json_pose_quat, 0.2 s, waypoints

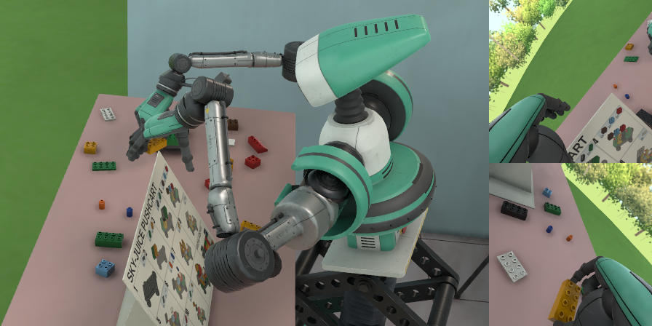R 623 -99 84, -1 0 -100, 30 95 0, 39, tips 15 10 124, 15 84 125, 6 45 62, -10 42 56, -22 41 51. L 416 269 322, 0 0 -100, -100 0 0, 96, tips 15 12 123, 21 -106 124, 4 -106 125, -12 -107 122, -28 -104 102. Base. Camera -177 1485 1251, 27 -78 -57, -92 -38 8
{"right": {"position": [0.623, -0.099, 0.084], "rotation": [0.004, -0.152, -0.988, 0.002], "gripper": 0.039, "thumb": [0.015, 0.010, 0.124], "index": [0.015, 0.084, 0.125], "middle": [0.006, 0.045, 0.062], "ring": [-0.010, 0.042, 0.056], "little": [-0.022, 0.041, 0.051]}, "left": {"position": [0.416, 0.269, 0.322], "rotation": [0.001, 0.707, -0.707, 0.000], "gripper": 0.096, "thumb": [0.015, 0.012, 0.123], "index": [0.021, -0.106, 0.124], "middle": [0.004, -0.106, 0.125], "ring": [-0.012, -0.107, 0.122], "little": [-0.028, -0.104, 0.102]}, "base": [0.000, 0.000, 0.000]}

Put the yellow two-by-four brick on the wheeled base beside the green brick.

{"right": {"position": [0.625, -0.125, 0.091], "rotation": [0.004, -0.233, -0.972, 0.001], "gripper": 0.024, "thumb": [0.016, 0.025, 0.123], "index": [0.016, 0.070, 0.124], "ring": [-0.010, 0.043, 0.056], "little": [-0.021, 0.041, 0.051]}, "left": {"rotation": [0.000, 0.707, -0.707, 0.000]}}
